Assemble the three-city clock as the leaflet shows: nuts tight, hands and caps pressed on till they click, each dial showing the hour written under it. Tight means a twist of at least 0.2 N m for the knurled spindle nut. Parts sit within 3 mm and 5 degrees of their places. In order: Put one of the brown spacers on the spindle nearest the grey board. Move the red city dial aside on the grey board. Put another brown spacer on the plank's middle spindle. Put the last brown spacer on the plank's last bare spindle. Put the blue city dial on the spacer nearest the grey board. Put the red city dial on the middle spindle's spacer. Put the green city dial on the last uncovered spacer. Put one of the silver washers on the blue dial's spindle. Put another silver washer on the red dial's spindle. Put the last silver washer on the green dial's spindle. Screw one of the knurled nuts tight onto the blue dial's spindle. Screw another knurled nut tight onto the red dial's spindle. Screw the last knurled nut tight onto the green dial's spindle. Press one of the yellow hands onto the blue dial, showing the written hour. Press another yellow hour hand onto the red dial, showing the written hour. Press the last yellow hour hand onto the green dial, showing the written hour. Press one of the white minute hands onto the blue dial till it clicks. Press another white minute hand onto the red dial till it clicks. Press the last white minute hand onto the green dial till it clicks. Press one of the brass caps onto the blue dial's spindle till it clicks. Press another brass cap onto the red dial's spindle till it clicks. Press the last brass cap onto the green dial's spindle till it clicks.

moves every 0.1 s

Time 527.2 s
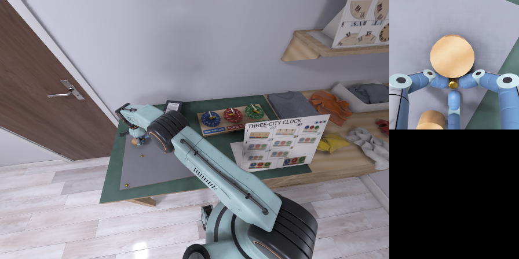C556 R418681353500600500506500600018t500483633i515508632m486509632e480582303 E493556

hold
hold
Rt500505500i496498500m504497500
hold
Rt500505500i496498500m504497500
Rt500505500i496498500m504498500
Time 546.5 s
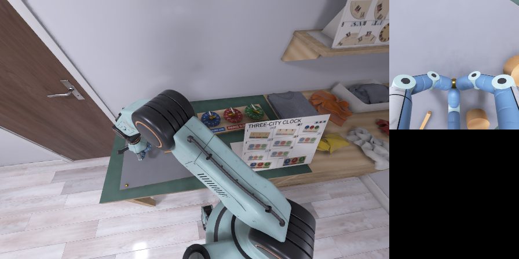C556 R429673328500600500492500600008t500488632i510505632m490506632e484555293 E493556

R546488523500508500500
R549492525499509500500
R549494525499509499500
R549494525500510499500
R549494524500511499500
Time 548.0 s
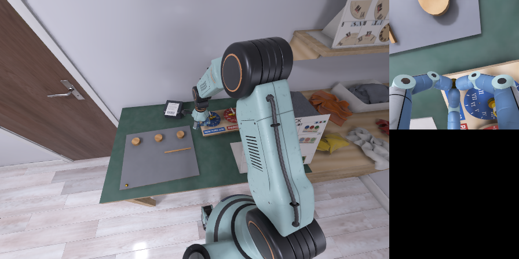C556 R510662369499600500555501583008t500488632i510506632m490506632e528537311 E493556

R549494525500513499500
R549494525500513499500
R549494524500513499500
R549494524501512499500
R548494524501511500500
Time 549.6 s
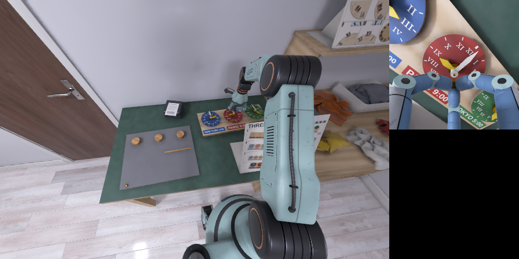C556 R566659397500600500589500546008t500488632i510506632m490506632e558550323 E493556

R499501500
R500504500
R500505500
R500505500
R500505500
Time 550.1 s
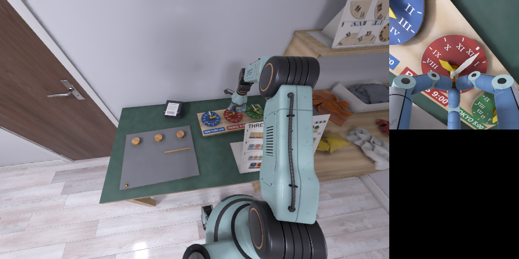C556 R566661397500600500589500546008t500488632i510506632m490506632e558551324 E493556

R500506500
R500506500m501498499
R500505500
R500505500
R500505500
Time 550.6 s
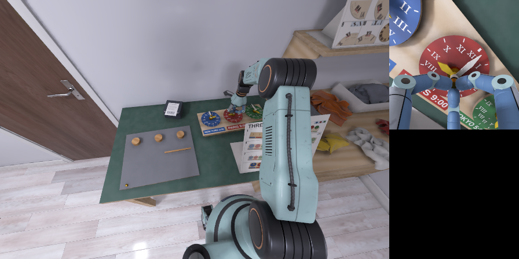C556 R566664397500600500589500546008t500488632i510506632m489505632e558553325 E493556

R500504500
hold
R500501500i499498499
hold
Rt500502499i498498498
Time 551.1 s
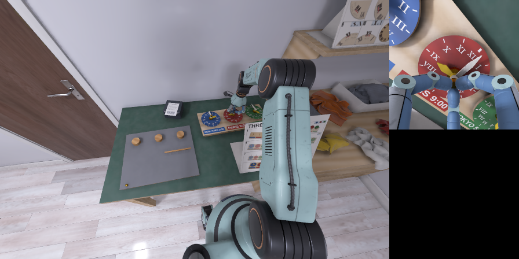C556 R566665397500600500589500546008t500488632i510505632m489505632e558553325 E493556

R500503500m502499499
R500505500
R500507500
R500508500
R500508500
R500509500500500500500
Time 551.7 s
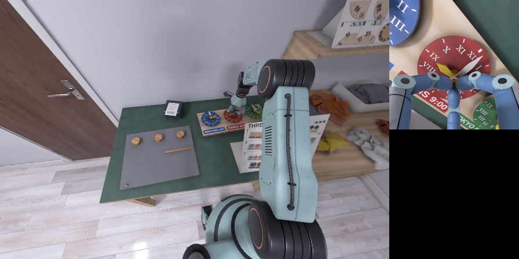C556 R566665397500600500589500546008t500488631i510506631m489506631e558554326 E493556

hold
R500509500m504498499
R500510500
hold
hold
hold
hold
R500510500
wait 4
R500503501
R500503500
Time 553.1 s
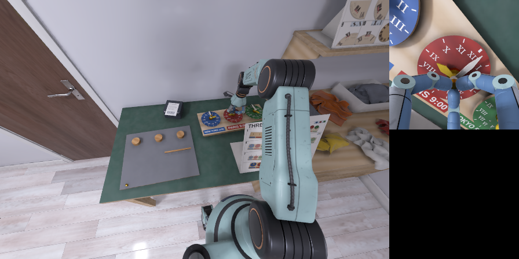C556 R566665397500600500589500546008t500488631i510506631m489506631e558553325 E493556

R500502500
R500500500
R500499500
hold
Ri497499498
hold
Ri498499499m503499498
Rt500501500i499500500m501499500
Rt500499500i501500500m499501500
Rt500496500i503502500m497502500
R500501500i504502500m496502500
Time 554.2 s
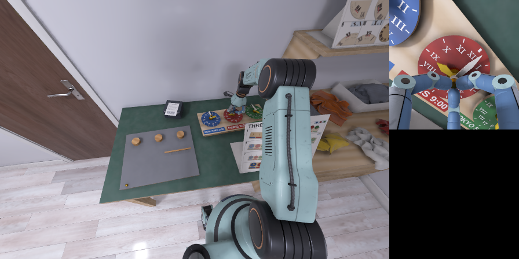C556 R566665397500600500589500546010t500487632i511506632m489506632e558553325 E493556

Rt500496500
Rm498501500
Ri501501500
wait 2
R500499500
R500494500
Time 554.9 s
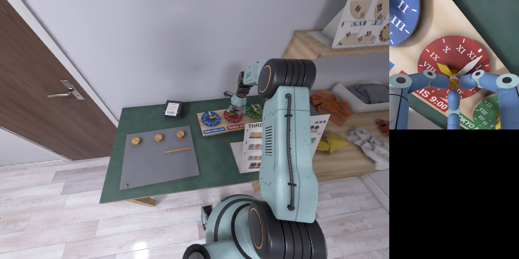C556 R566665397500600500589500546018t500483632i514508632m485508632e558553325 E493556

R498489499
R490486492500498500500
R479485485500496500500
R468490477500494500500
R460497471499493500500
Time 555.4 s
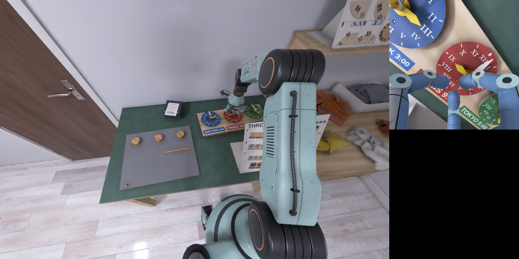C556 R558658391500600501586500550018t500483632i514508632m485508632e554544320 E493556

R457502469499492500500
R456503468500491500500
R457503468500490500500
R457503468499490500500
R457503469499489501500
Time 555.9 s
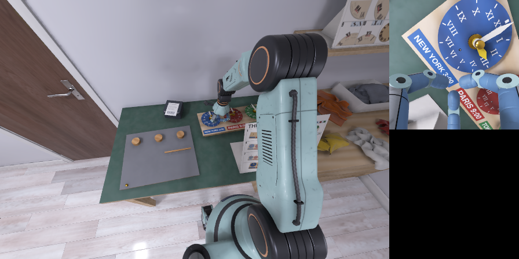C556 R534660374501600501576499565018t500483632i514508632m485508632e542535312 E493556

R456503469499489501500
R456503468499489500500
R457503469500488500500
R457503468500487501500
R457503468499487501500
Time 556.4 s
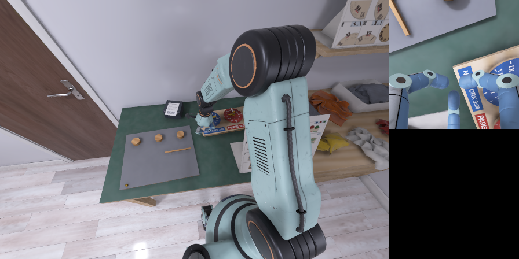C556 R510661356500600501560499580018t500483632i514508632m485508632e530531305 E493556

R457503469499487500500
R457503469500487500500
R456503469500487501500
R457503469499487501500
R457503469499486501500
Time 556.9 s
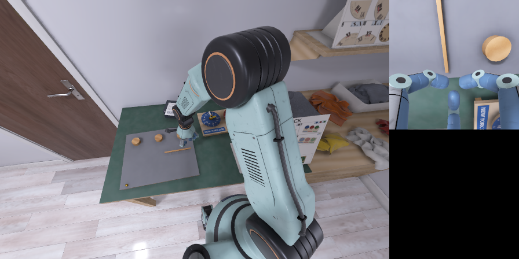C556 R486663339500600500538500593018t500483632i514508632m485508632e517530298 E493556

R457503468500486500500
R457503468500487500500
R456503469499487501500
R457503469499487501500
R457503469499487501500
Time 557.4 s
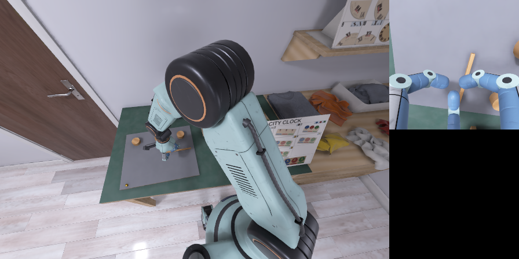C556 R462664322500600500513500599018t500483632i514508632m485508632e503532290 E493556

R457503469500487501500
R456503469500488500500
R457503468499488500500
R456503468499488501500
R457503469500489501500
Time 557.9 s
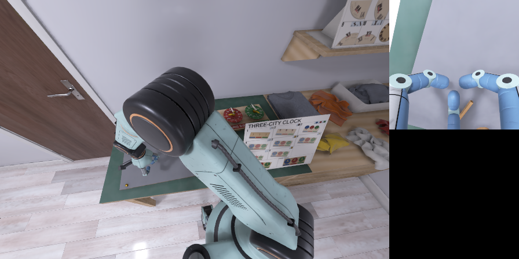C556 R438666304501600500489500599018t500483632i514508632m485508632e490537281 E493556

R457503470500490501500
R456503469499490501500
R458503470499491500500
R463505473500491500500
R470507478500492501500
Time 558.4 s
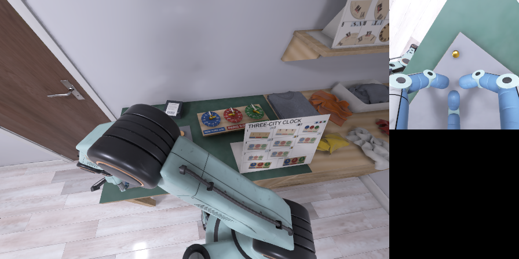C556 R415668288501600500471500596018t500483632i514508632m485508632e477547272 E493556

R482509487500493501500
R493510495500494501500
R499507500
hold
hold
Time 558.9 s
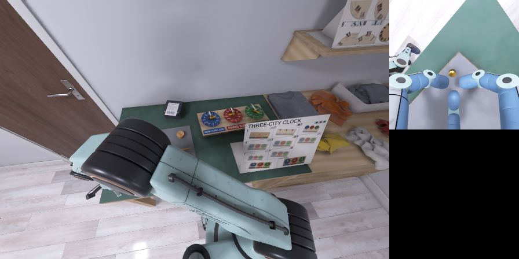C556 R410672284500600500463500593018t500483632i514508632m485508632e474551270 E493556

R500500500500499500500
hold
R500500500500500500500
hold
R500503500
R500508500
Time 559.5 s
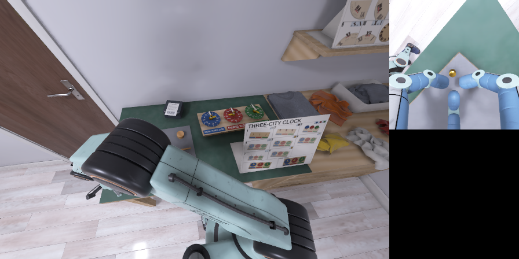C556 R410672284500600500463500593018t500483632i514508632m485508632e474552270 E493556

R501515500
R501520500
R501517500
R500511500
hold
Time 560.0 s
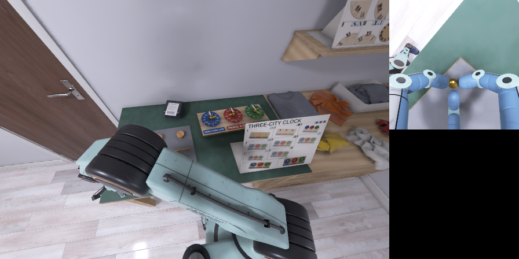C556 R410681284500600500463500593018t500483632i514508632m485508632e471557271 E493556

R500501500
hold
hold
Rt500505500i496498500m504498500
R500501500
Rm504498500
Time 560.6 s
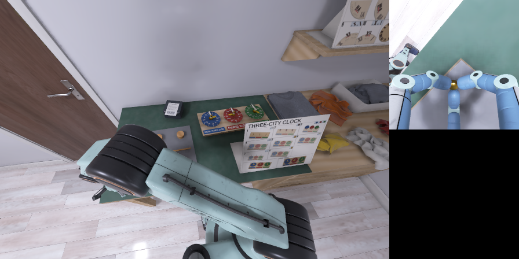C556 R410681284500600500463500593011t500487632i511507632m488507632e471557271 E493556

Rt500499500i496498500m500501500
Rm499500500
Ri496498500
Rt500501500i499499499m503498499
Rt500502499i499499498m504498498
hold
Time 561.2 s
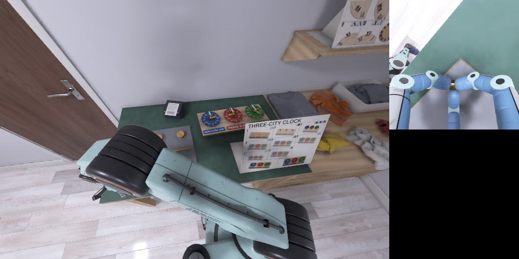C556 R410681284500600500463500593009t500486632i509505632m488506632e471557271 E493556

hold
Rm502499499
hold
Ri499500500
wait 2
R500495500
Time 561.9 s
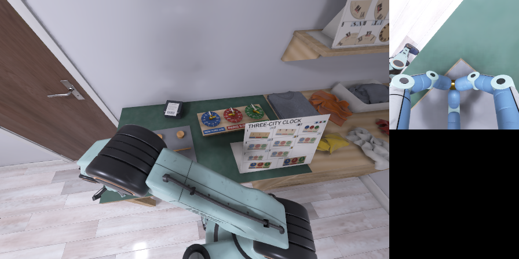C556 R410681284500600500463500593008t500487632i509505632m489506632e471557271 E493556

R502489501500501500500
R510483506500503500500i499499499m502499499
R521481513500504500500
R533485521500506500500
R542491525500507500500t500502500
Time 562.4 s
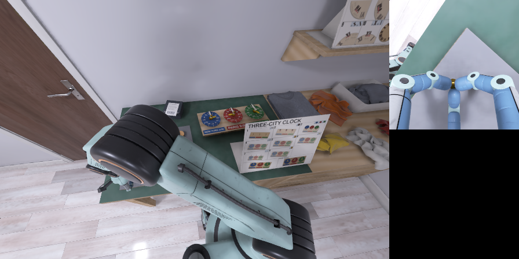C556 R422673291499600500470500595008t500487632i509505632m489506632e478547274 E493556

R546494528500508500500
R546495528500508499500
R546496528500509499500
R545496528500510499500i498499499
R546496528500510499500t500501499
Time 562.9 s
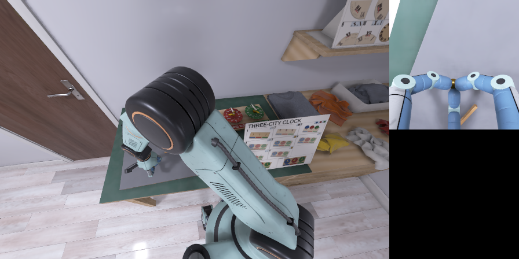C556 R447670307499600500487500599007t500488632i509505632m489506632e491537283 E493556

R546496529500511499500
R545496528500511500500
R546496528500512500500
R546495528500512499500i498500499
R546495529500512499500
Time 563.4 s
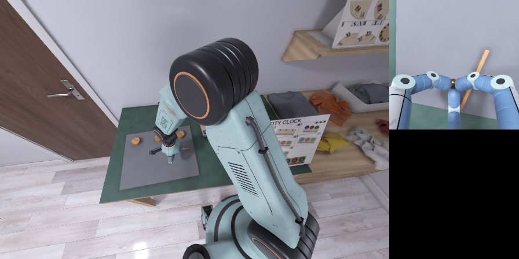C556 R472668322499600499509501600008t500487632i509505632m489506632e506531292 E493556

R545496528501512499500t500502498m502498498
R545496528501513499500i498499498m503498498
R545496528500513499500
R546496529500513499500i498499499
R546495529500514499500
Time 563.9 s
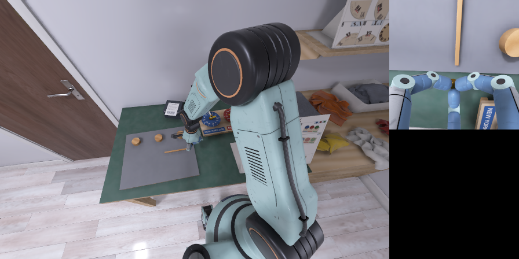C556 R498665338499600499533501594008t500487632i509505632m489506632e521529299 E493556

R545495528500514499500
R545496528501513499500
R545496528501513500500
R545496528500514500500
R546496528500514499500
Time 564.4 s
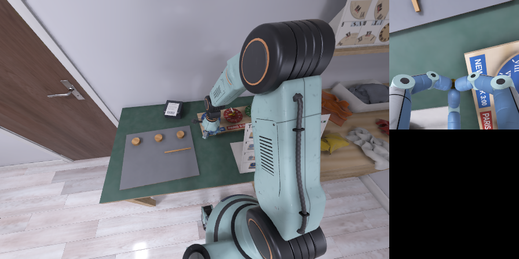C556 R523663353499600499557501582008t500487632i509505632m489506632e535529304 E493556

R546496528500513499500t500501499i499499499m502499499
R546496529500513499500t500502499i498499499
R545496528501513499500t500501499i499499499
R546496528501513499500t500502499i498499499
R545495528500513499500m503498498
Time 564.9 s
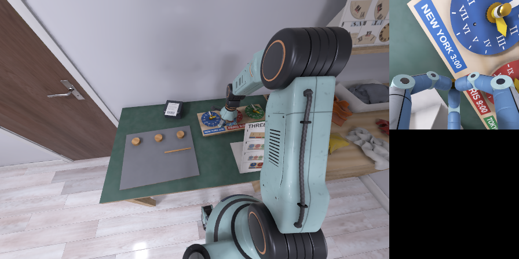C556 R548661369499600500575500566008t500488632i509505632m489506632e548532310 E493556

R545496529500513500500
R546496529501512500500m502498499
R546496529501512499500t500501499
R545495528500511499500
R545496528500511499500
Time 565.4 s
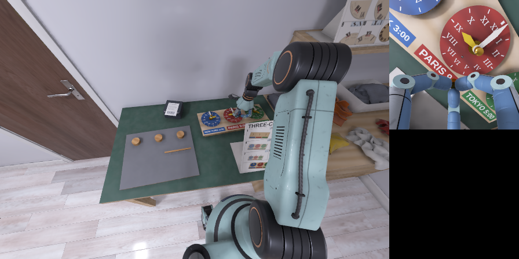C556 R573658385499600500588501547008t500487632i509505632m489506633e560541317 E493556

R546496529500511499500
R546496529501510500500
R546496528501509500500
R545496528501509499500m503499498
R540498525500508499500t500502499i498499498
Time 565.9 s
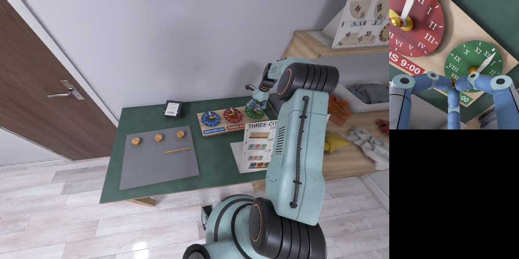C556 R598656400500600500595500530008t500487632i509505632m489506633e573556324 E493556

R532502520500507500500
R520507512501507500500m503499497
R508509506501506499500
R501506502501504499500m503499498
Rt500501500i498499499m502499499
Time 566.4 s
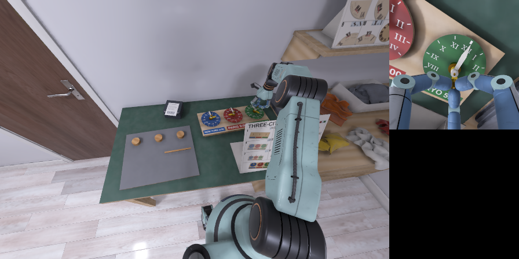C556 R606659405500600500598500520008t500488632i509505632m489507632e578567327 E493556

hold
hold
R500501500
R501503501t500501499
R501505502
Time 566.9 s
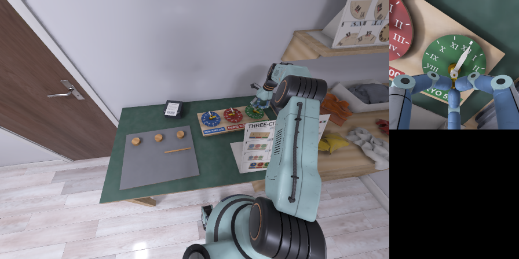C556 R606660405500600500598500520008t500488632i509505632m489506632e578567327 E493556

R500506502
R500505501
R500505501
R500505500
R500505500
